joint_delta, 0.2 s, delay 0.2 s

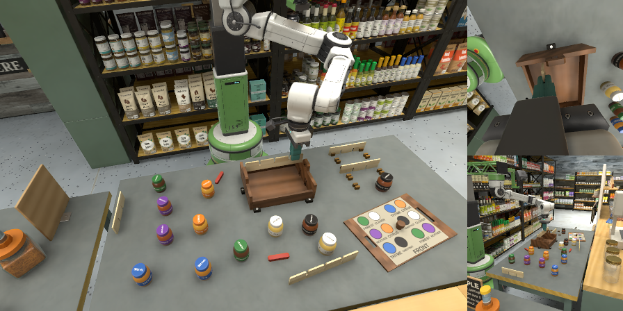R joints -64 76 96 99 -75 -87 -126, 770 93 110, 0 0 -100, 100 0 0, 3. Torso joints 507. Base. Camera 1375 -185 689, -75 8 -66, 17 98 -7

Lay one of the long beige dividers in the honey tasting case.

R500472519484529520508497 B500500500
